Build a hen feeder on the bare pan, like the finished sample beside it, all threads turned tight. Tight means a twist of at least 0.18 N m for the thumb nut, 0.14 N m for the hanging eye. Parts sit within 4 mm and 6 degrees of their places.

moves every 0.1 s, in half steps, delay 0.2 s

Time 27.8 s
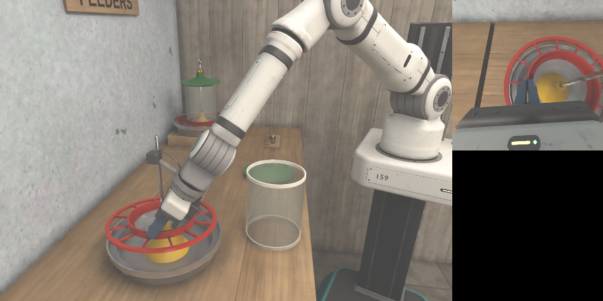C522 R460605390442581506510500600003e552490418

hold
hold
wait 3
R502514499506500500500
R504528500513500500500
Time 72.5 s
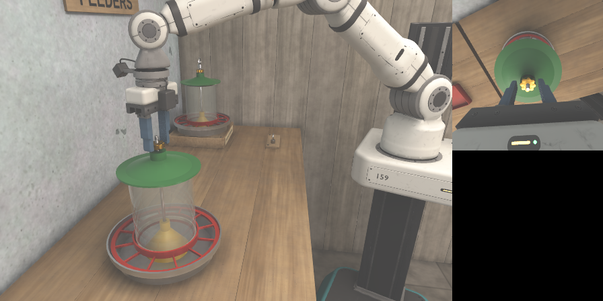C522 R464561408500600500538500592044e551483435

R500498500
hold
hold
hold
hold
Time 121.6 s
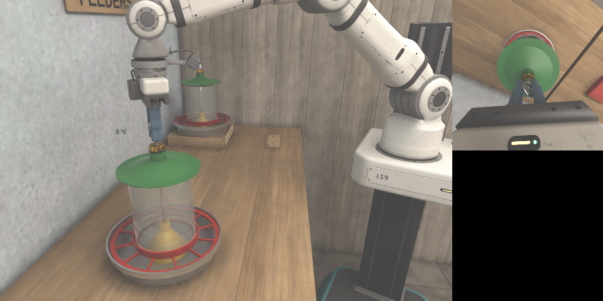C522 R463556408500600500527500404019e551482435

R501500497496618500500
R501500497496618500500
R501500497496618501500
R501500497496618501500
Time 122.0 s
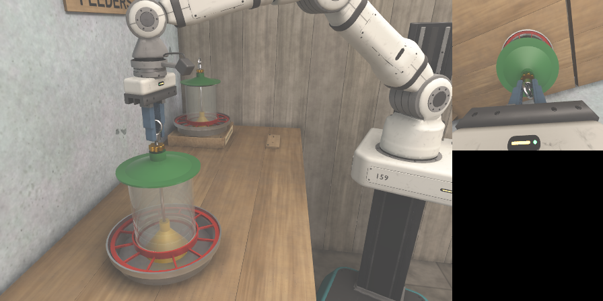C522 R463556408500600500439500421019e551483435

R501500497496618501500
R501500497496620501500
R501500497496620501500
R501500497496618501500
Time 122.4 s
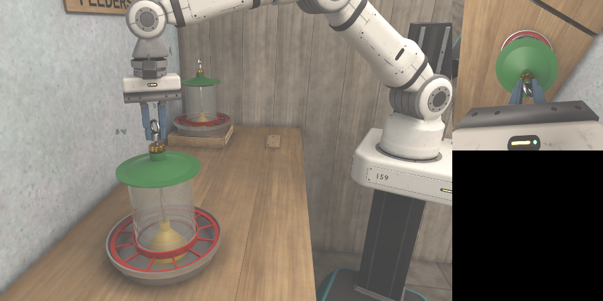C522 R463556408500600500402501481019e551483435

R501500497496618501500
R501500497498618501500
R501500497498610501500
R499500498498572501500
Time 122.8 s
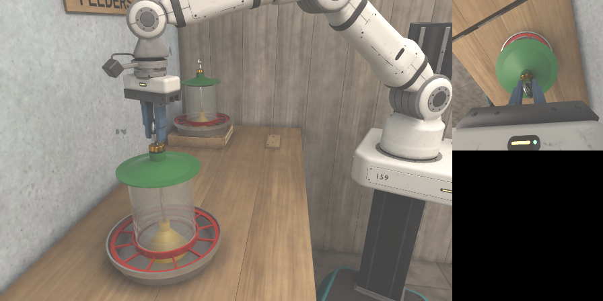C522 R463557408500600500420500559019e551482435

R499500498498530501500
hold
hold
R499500498500496500528
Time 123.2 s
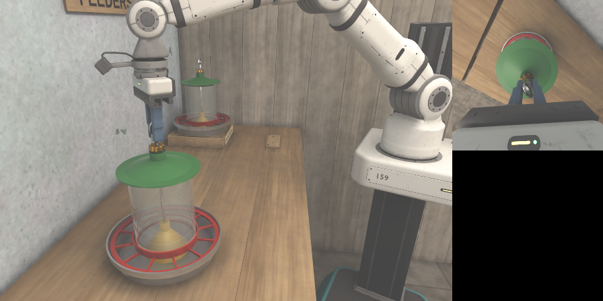C522 R463557408500600500451500587019e551482435

R499500498500490500500
R499500498500476500500
R500500500500460500500
R501498502500432500500
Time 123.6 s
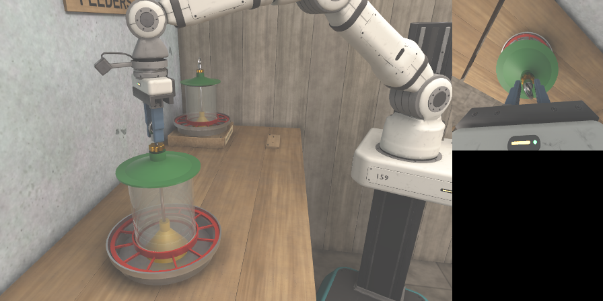C522 R463557408500600500447500585033e551483435

R501500502502408499500
R501500502503394501500
R502500499502392499500
R502498499502392499500
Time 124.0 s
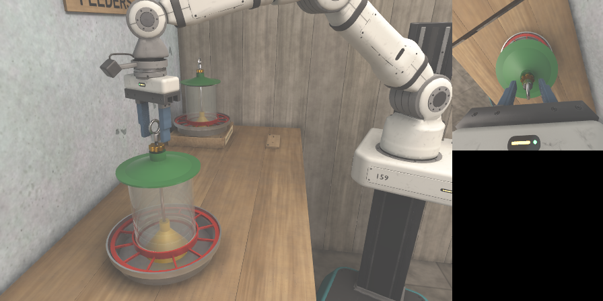C522 R463557408500600500412500548047e551482435

R500500500502392499500
R498500501502392499500
R500498500502392499500
R500498500502392499500
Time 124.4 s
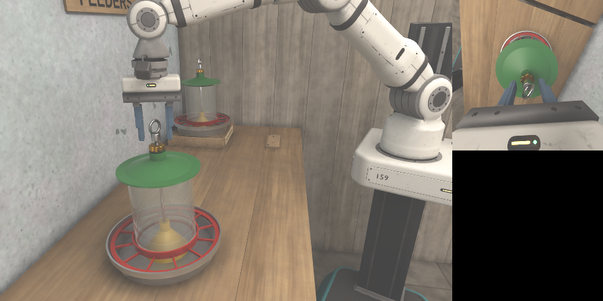C522 R463557408500600500403500475047e551482435

R500500500502390499500
R500500500502390499500
R500500500502392499500
R501498502502392499500
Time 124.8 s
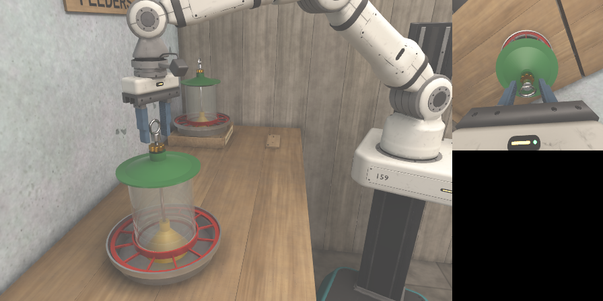C522 R463557408500600500448500415047e551482435

R501500502502392499500
R500500500502392499500
R500500500502392499500
R502498499503392501500
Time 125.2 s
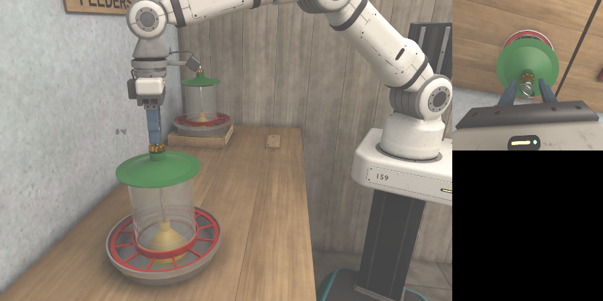C522 R463557408500600500520500402047e551482435

R500500500503392501500
R500500500502392499500
R500500500502398499463
R500500500502426499500
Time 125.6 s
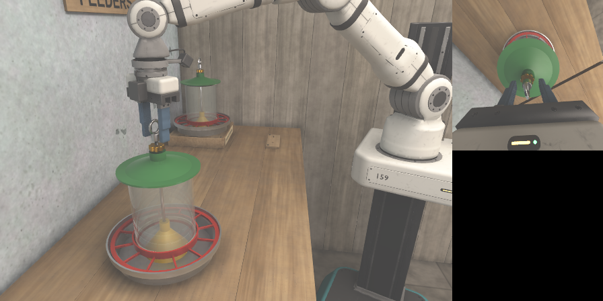C522 R463556408500600500582500443047e551482435

R500498500502458499500
R500500500500484500500
hold
hold
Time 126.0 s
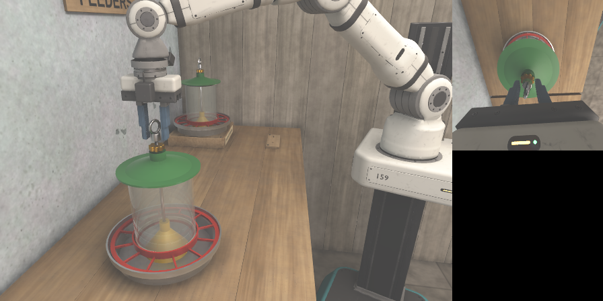C522 R463556408500600500599500485027e551483435

hold
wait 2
R501498502500544500500
R501498502498590501500
R501498502498614501500
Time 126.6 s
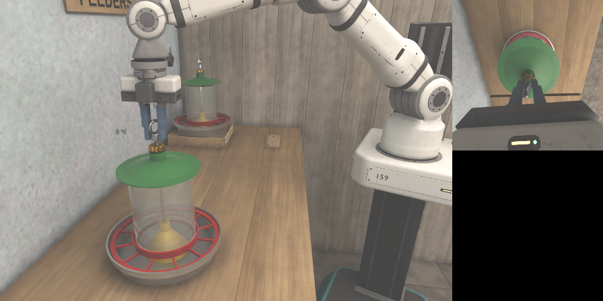C522 R463557408500600500599500485019e551482435

R501498502498616501500
R501498502498616501500
R503498501498616501500
R503498501496616501500
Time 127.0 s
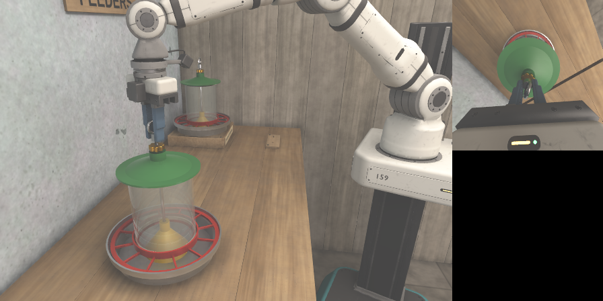C522 R463557408500600500566500425019e551483435

R503498501496616500500
R503498501496616500500
R503498501497616499500
R503498501498616501500
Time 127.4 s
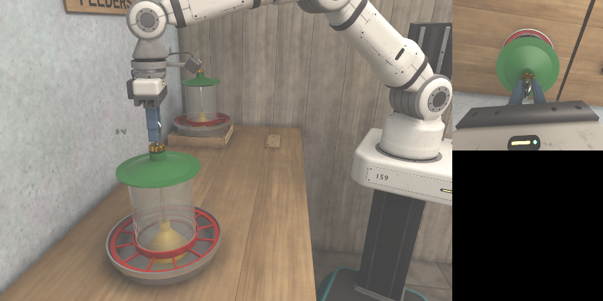C522 R463557408500600500491500400019e551482435

R503498501496616501500
R502498499496616501500
R502498499496616501500
R502498499496616501500
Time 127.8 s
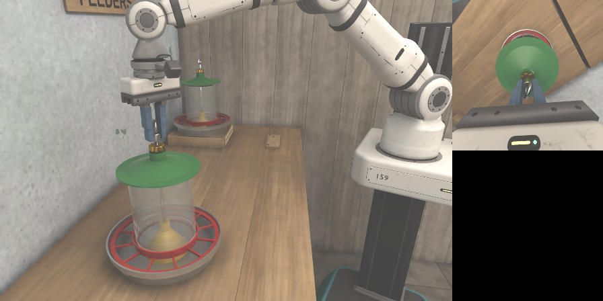C522 R463557409500600500422500438019e551482435

R502498499496616501500
R502498499498616501500
R502498499498616501500
R502498499498616501500
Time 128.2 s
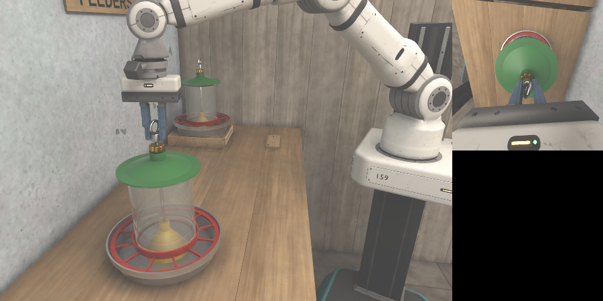C522 R463557409500600500401500514019e551482435

R501498497498608501500
R500498500498572501500
R500498500
hold
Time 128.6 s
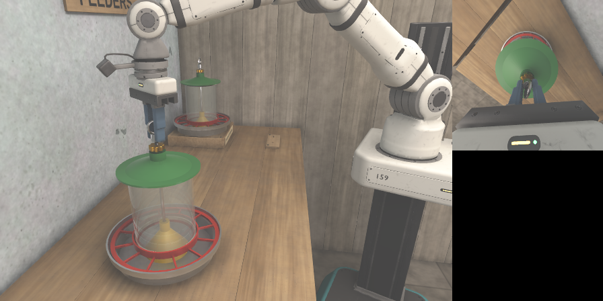C522 R464557409501600500446500584019e551482435

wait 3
R500496500
hold
hold
R500496500501496502528
R500496500501490502500
R500496500500478500500
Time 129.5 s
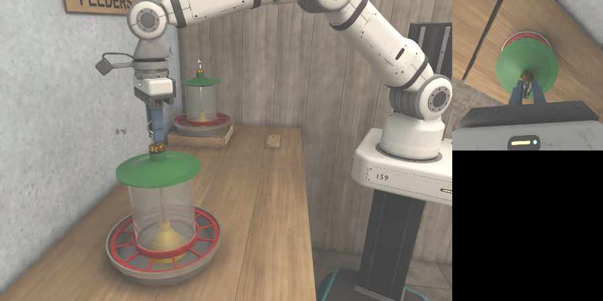C522 R464557409500600500451500587019e551482435

R500502500499460498500
R498502501502430499500
R500500500502404499500
R502498499502390499500
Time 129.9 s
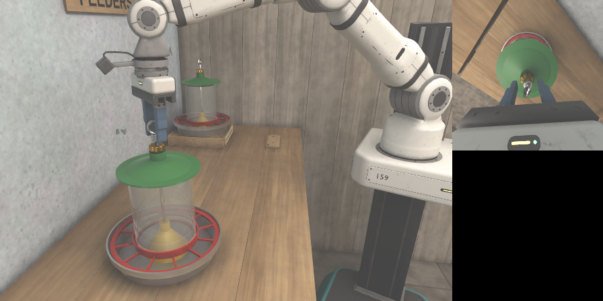C522 R464556408500600500438500579047e551482435

R500500500502386499500
R500500500502386499500
R500500500502386499500
R500500500502386499500
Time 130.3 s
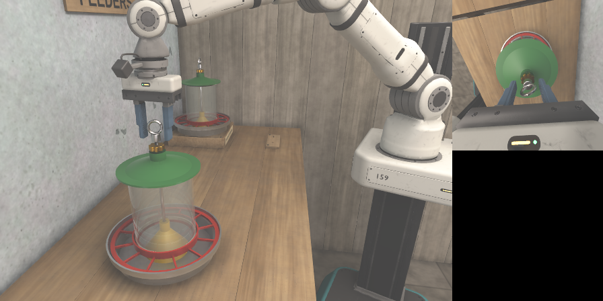C522 R464556408500600500402500518047e551482435

R500500500502386499500
R500500500502386499500
R500500500502386499500
R501500502502386499500
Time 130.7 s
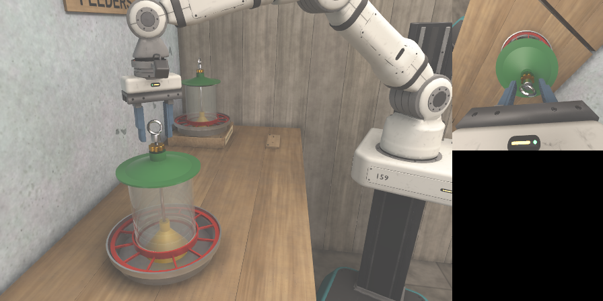C522 R463557408500600500418500443047e551482435

R501498502502386499500
R500498500503386501500
R500498500503386501500
R502500499502386499500
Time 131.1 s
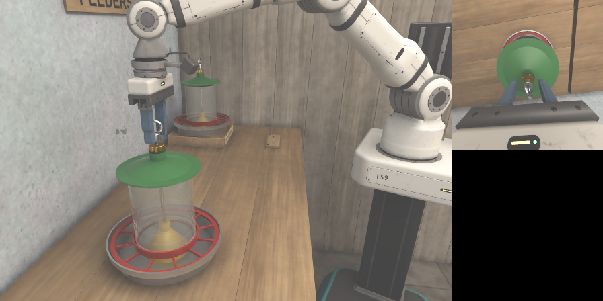C522 R464557408500600500484500401047e551482435

R500500500502388499500
R500500500502388499500
R500500500502386499500
R500500500504386499500
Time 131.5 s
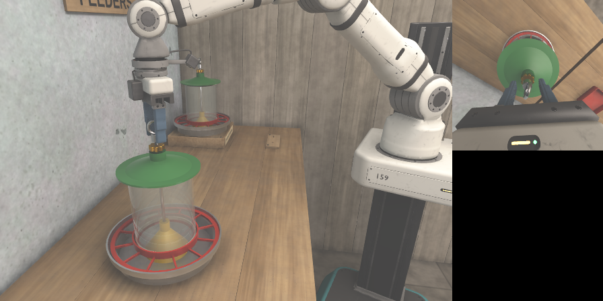C522 R464556408500600500559500419047e551482435

R500500500503386501500
R500500500503386501500
R501498502502386499500
R501498502502386499500
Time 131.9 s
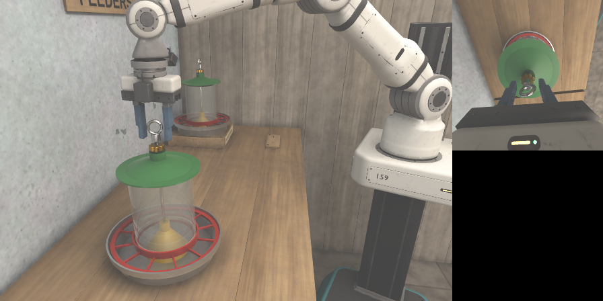C522 R463557408500600500599500486047e551482435

R500500500502386499500
R500500500503386501500
R500500500502386499500
R500500500502386499500
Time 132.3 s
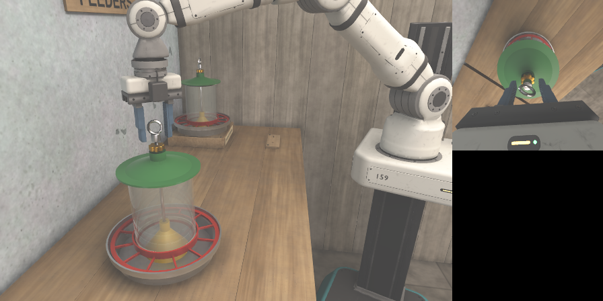C522 R463556408500600500579500561047e551482435

R500500500502392499463
R500498500503422501500
R500498500500458500500
R500500500500484500500
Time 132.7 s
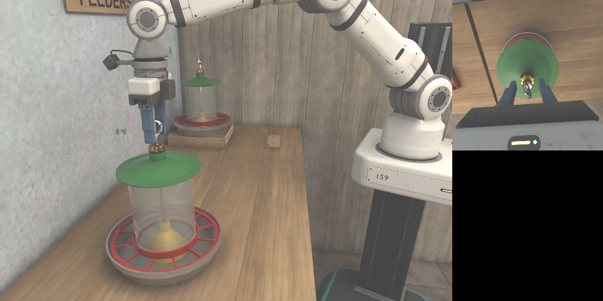C522 R463557408500600500513500599047e551482435

R501500502
hold
hold
hold
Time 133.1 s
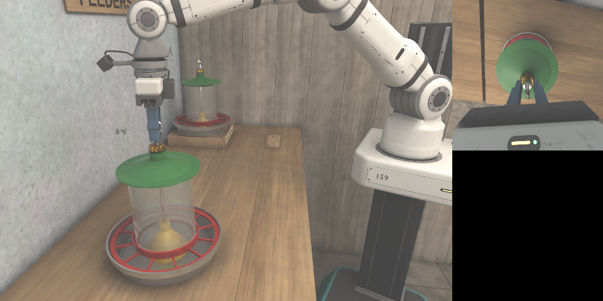C522 R463557408500600500494500600020e551482435

hold
R500498500500546500500
R500498500498592501500
R500498500498618501500
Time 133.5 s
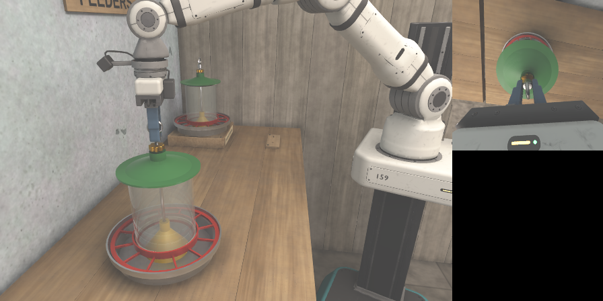C522 R463557408500600500495500600019e551482435

R501498502496620501500
R503498501496620501500
R503498501496620501500
R503498501498620501500
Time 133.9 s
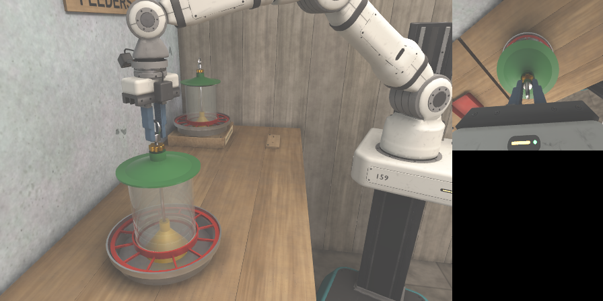C522 R463557408500600500569500572019e551482435

R502498499498618501500
R502498499496618501500
R502498499496620501500
R502498499496620501500
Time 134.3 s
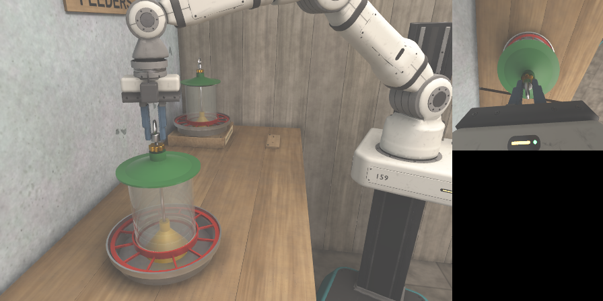C522 R463557408500600501600500498019e551482435

R502498499498620501500
R502498499498620501500
R502498499496620501500
R502498499496618501500
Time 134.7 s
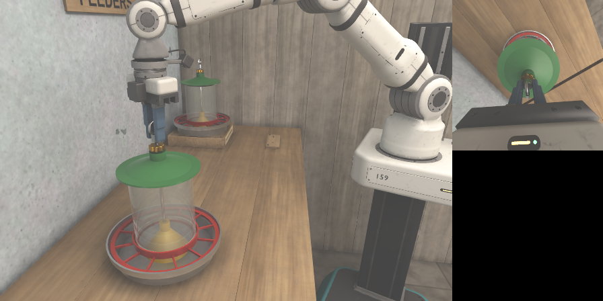C522 R463557408500600501566500424019e551482435

R502498499496618501500
R502498499497620499500
R502498499496620500500
R502498499496620501500
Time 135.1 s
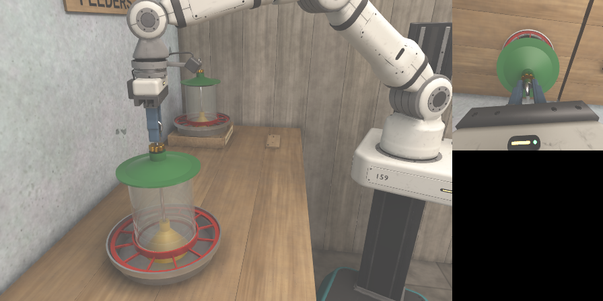C522 R463557408500600500489500401019e551482435

R502498499496620501500
R502500499496620501500
R500500500496620501500
R500500500496618501500
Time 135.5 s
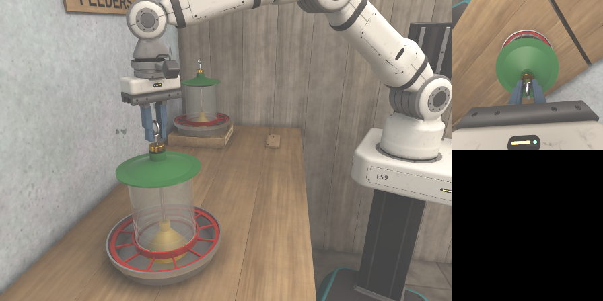C522 R463557408500600501418500442019e551482435

R500500500496618501500
R500500500496620501500
R500500500498620501500
R500500500498620501500
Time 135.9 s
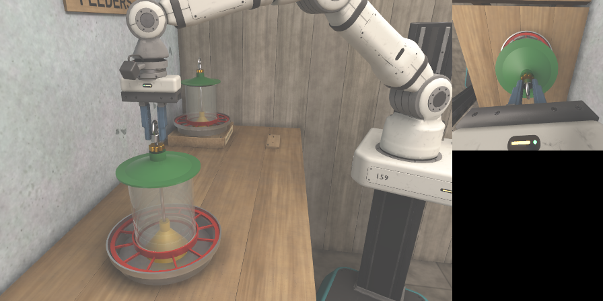C522 R463557408500600500402500521019e551482435

R500500500498612501500
R500500500499574503500
hold
hold
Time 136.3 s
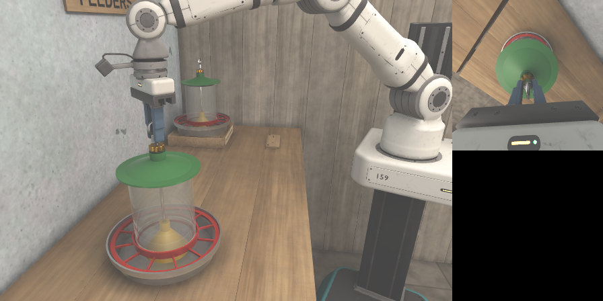C522 R463557408500600500446500584019e551483435

R500498500500500500500
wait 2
R500498500500496500527
R500498500500490500500
R500498500500476500500
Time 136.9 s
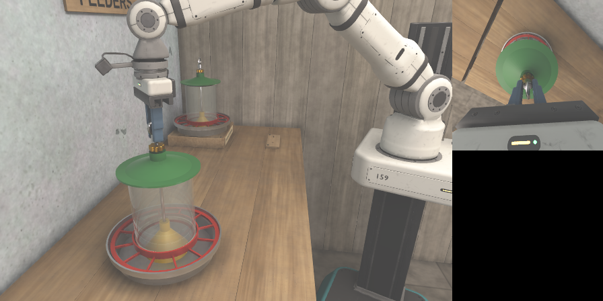C522 R463557408500600500451500587019e551482435

R500500500500460500500
R501500502502430499500
R503500501502404499500
R502500499502390499500
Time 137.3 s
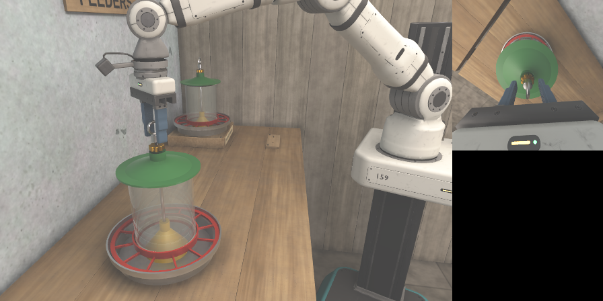C522 R463557408500600500434500575046e551482435

R500500500502386499500
R500500500502386499500
R500500500502386499500
R500500500502386499500
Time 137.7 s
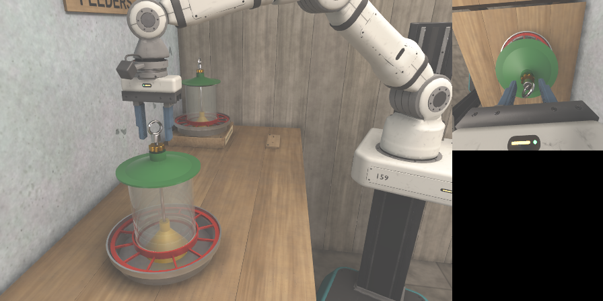C522 R463557408500600500400500508046e551482435

R500500500502386499500
R500500500502386499500
R500498500502386499500
R501498502502386499500
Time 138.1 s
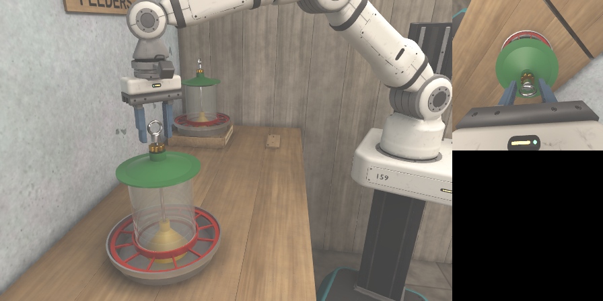C522 R463557408500600500424500435046e551482435

R500500500502386499500
R500500500503386501500
R500500500503386501500
R501498502502386499500
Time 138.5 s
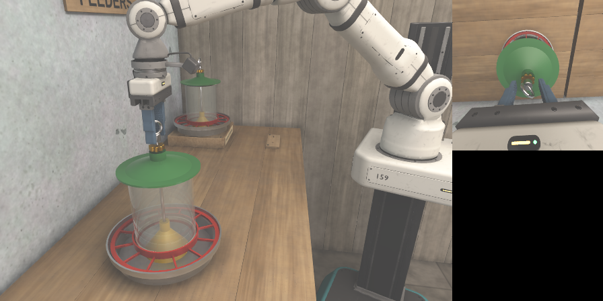C522 R463557408500600500494500400046e551482435

R501500502502386499500
R500500500502386499500
R502500499502386499500
R500500500504386499500
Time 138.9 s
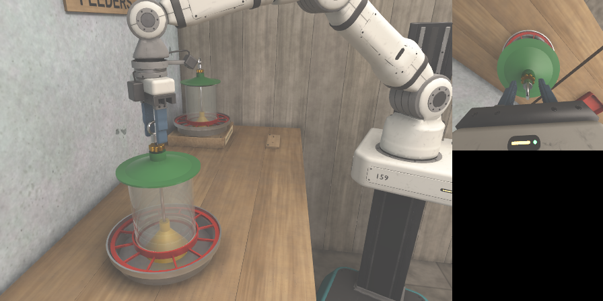C522 R463557408500600500567500426046e551482435

R500500500503386501500
R500498500503386501500
R500498500502386499500
R500500500504386499500
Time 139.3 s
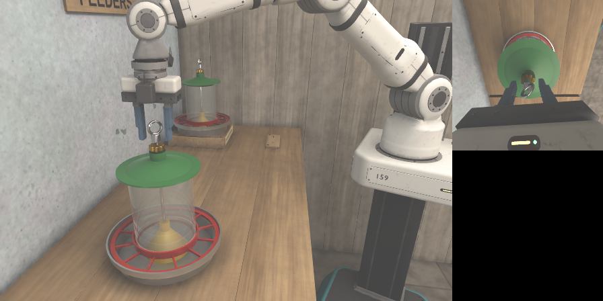C522 R463557408500600500600500496046e551482435

R500502500502386499500
R500498500502386499500
R501498502502386499500
R500500500502386499500
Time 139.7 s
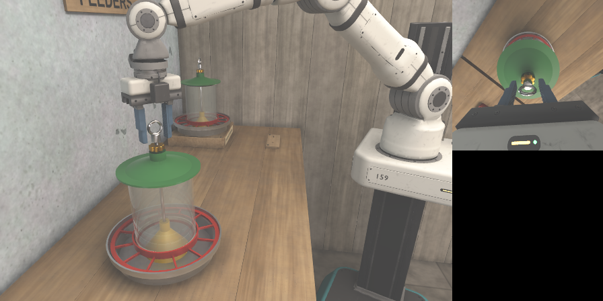C522 R464557408500600500572500569046e551482435

R500500500502392499460
R500498500500424500460
R500500500500458500460
R500500500500484500465
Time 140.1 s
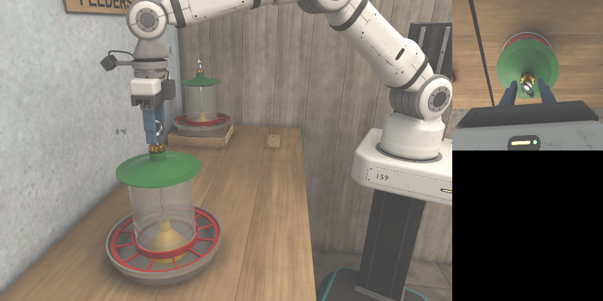C522 R464557408500600500505500600039e551482435

hold
hold
hold
hold
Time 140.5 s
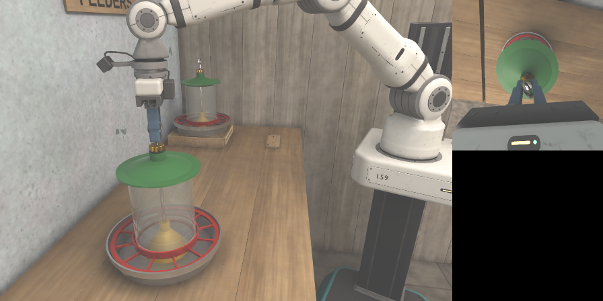C522 R463557408500600500493500600019e551482435

hold
R500498500498546501500
R500498500498592501500
R500500500498616501500
R500500500498616501500
R500500500498618501500
